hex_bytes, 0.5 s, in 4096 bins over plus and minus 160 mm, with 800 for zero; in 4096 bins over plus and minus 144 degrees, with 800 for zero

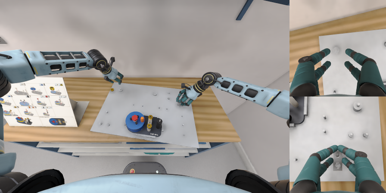R 234 517 375, -42 90 7, 15 0 99, 0, tips 19 -6 130, 19 7 131, -19 18 131, -19 -19 131. L -189 437 486, 11 91 41, 96 0 -26, 35, tips 18 26 131, 19 -26 131, -19 -26 131, -19 26 131. Base. Head 0 52. Camera 581, 0 78 62, 100 0 0

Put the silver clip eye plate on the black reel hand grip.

A954F27AE80080A801FFF800800800800800800800800800800800800800800800800800800AF1800800800800800800800800800800800800800800800800800
